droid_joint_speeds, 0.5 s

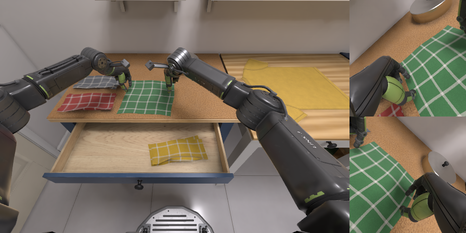R joints 76 3 -71 54 -132 65 -138, 658 32 852, -3 7 -100, 98 17 -2, 15, tips 15 25 124, 15 68 126, 6 43 74, -10 41 66, -22 39 60. L joints 83 37 -87 64 78 -51 21, 670 230 850, -4 -8 -100, -98 18 2, 17, tips 15 -25 124, 15 -70 126, 6 -44 74, -10 -40 66, -21 -39 59. Torso joints 343. Base. Head 0 50. Camera 101 2 1307, 64 0 -77, 0 -100 0

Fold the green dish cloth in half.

[-0.06, 0.00, -0.03, -0.03, -0.03, -0.08, 0.01, 0.84, 0.000, 0.000, 0.000, 0.000, 0.000, 0.000, 0.000, 0.000, 0.000, 0.000, 0.000, 0.000, 0.000, 0.000, 0.000, -0.07, -0.03, 0.00, -0.06, -0.02, 0.06, -0.03, 0.82, 0.000, 0.000, 0.000, 0.000, 0.000, 0.000, 0.000, 0.000, 0.000, 0.000, 0.000, 0.000, 0.000, 0.000, 0.000, 0.000, 0.000, 0.000, 0.000, 0.00, 0.00]
